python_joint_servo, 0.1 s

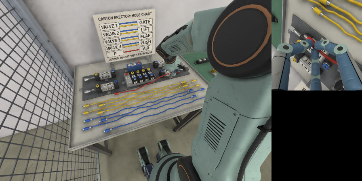R joints 10 10 107 -42 46 -66, 454 -207 102, 13 -54 -83, 12 84 -53, 8, tips 0 -18 147, 6 -1 143, -11 2 146. Torso joints 161. Base. Head -17 53. Camera 52 188 553, 58 -18 -80, -29 -96 0
arm.servo_j([0.169, 0.169, 1.872, -0.736, 0.803, -1.151])
arm.gripper.move(0.008)
arm.move_thumb(0.000, -0.018, 0.147)
arm.move_index(0.006, -0.001, 0.143)
arm.move_middle(-0.011, 0.002, 0.146)
torso.move(0.161)
base.move(0.000, 0.000, 0.000)
head.move(-0.297, 0.923)

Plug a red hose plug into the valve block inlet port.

arm.servo_j([0.187, 0.093, 1.814, -0.414, 0.797, -1.317])
arm.gripper.move(0.005)
arm.move_index(-0.010, 0.000, 0.134)
arm.move_middle(0.004, -0.001, 0.138)
